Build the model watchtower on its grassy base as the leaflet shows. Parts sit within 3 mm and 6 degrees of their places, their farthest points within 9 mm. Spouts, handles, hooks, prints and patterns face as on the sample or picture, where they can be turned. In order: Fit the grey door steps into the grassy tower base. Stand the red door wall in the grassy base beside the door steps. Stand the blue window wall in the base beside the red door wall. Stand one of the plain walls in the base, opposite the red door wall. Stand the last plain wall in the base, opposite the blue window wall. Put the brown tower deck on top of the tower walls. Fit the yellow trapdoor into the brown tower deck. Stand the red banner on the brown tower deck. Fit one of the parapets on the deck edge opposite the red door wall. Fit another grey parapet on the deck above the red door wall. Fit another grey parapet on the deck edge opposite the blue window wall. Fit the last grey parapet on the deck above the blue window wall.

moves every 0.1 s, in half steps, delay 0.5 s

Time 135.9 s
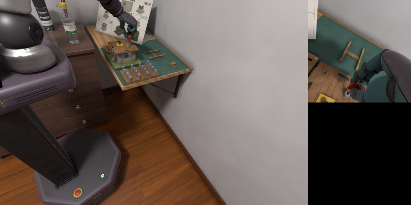C547 R477588454493599514589500546004t515536625i524555626m507556625r490543556l478542551e417470390

R518508447490498495500r500500502l500500502
R529540423487498494500r500500502
R535564404484498491500
R537578399482498491500l501500501
R534588400482496491500
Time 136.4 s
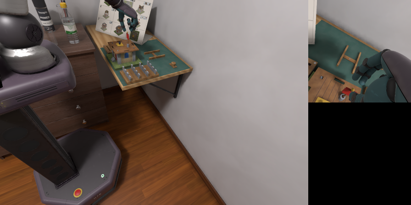C547 R478578453493599514589500546019t515530625i524564626m507563625r490541563l478540557e418467379

R532594402482498491500e465558651
R531600411484498491500e465588683
R529600423486498490500e477614687
R524592441491498492500l500499501e492620663
R516578461494498494500e504608623
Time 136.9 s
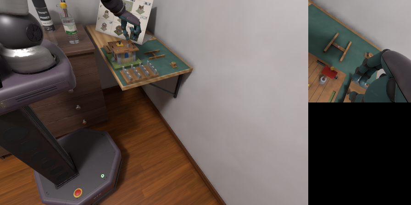C547 R484588436498600503588500547018t515530625i524563626m507563625r490541565l479540559e417469388

R507552478e504572575
Re503538535
hold
hold
hold
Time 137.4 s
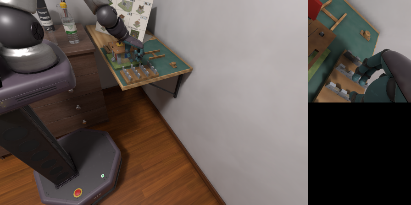C547 R490609420504600493587500549018t515530625i524563626m507563625r490541566l479539560e413490421

R499512498t500505500i500493500m500495500
R499522498501502502500
R499530496t500505500i500493499m500495500
R499530496t500505500i500493499m500495500
R499522498500500500500t500505500i500494500m500495500
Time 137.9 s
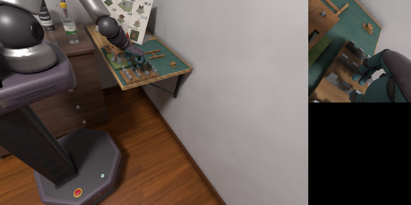C547 R490614419505600492587500549018t515530625i524563626m507563625r490541566l479539560e414494426

R499514498t500503500m500495500
R499508498t500502499i499498499
Rt501507498i498496498m499498499l500501499
Rt501512496i498495497m499497497r500500497l500500498
Rt501513496i498494498l501500497
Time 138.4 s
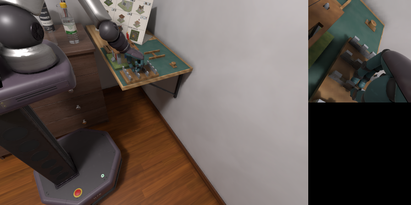C547 R490619418504600492587500548003t515536625i525554626m507556625r490541566l479539560e415500430

Rm500496498l501500497
Rt502511496r500500497
R499490498i499493497l501500497
R499474498
R500448500r499500497l500500498e488442451
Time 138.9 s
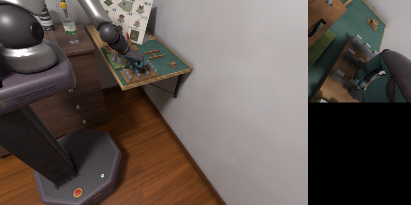C547 R490620418504600492587500549001t514538624i524554626m506555625r490541563l479539558e415501431

R499420504l500500498e483408417
R498398511
R495386523500502500500i498494498r500501498l500501498
R493382534
R493382547
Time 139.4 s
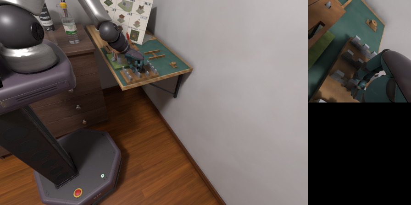C547 R490617419504600492587500549001t515538624i524554626m506555625r490541560l480539554e415497428

R493384559501504497500t502510497r500501499l500501499
R490388571
R484400584501506497500
R480416596501506497500r500501499l500501500
R479440606501506497500
